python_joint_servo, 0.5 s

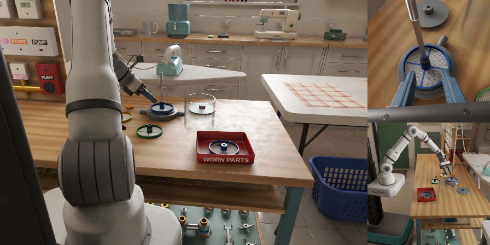R joints -31 35 100 -61 53 -59, 636 169 86, 48 -52 -70, -74 -68 -1, 38. Torso joints 405. Base. Camera -239 -246 431, 86 28 -43, 31 -95 2
arm.servo_j([-0.548, 0.613, 1.751, -1.059, 0.926, -1.023])
arm.gripper.move(0.038)
torso.move(0.405)
base.move(0.000, 0.000, 0.000)

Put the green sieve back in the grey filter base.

arm.servo_j([-0.680, 0.446, 2.089, -1.102, 0.919, -0.785])
